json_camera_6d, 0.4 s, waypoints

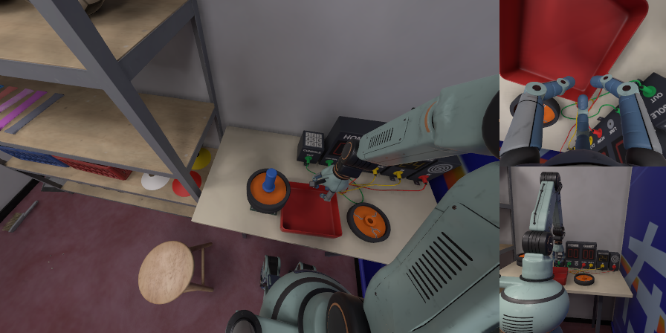R 290 92 662, -2 49 87, 21 -85 48, 29, tips 0 -22 146, 20 11 147, -19 12 146. Base. Camera 1506, 0 -52 -86
{"arm": {"position": [0.290, 0.092, 0.662], "rotation": [-0.978, -0.193, 0.082, 0.208, -0.850, 0.485], "gripper": 0.029, "thumb": [0.000, -0.022, 0.146], "index": [0.020, 0.011, 0.147], "middle": [-0.019, 0.012, 0.146]}, "base": [0.000, 0.000, 0.000]}

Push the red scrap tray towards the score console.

{"arm": {"position": [0.265, 0.100, 0.683], "rotation": [-0.992, -0.103, 0.068, 0.123, -0.848, 0.515], "gripper": 0.029, "thumb": [0.000, -0.023, 0.146], "index": [0.020, 0.011, 0.147], "middle": [-0.019, 0.012, 0.147]}, "base": [0.000, 0.000, 0.001]}
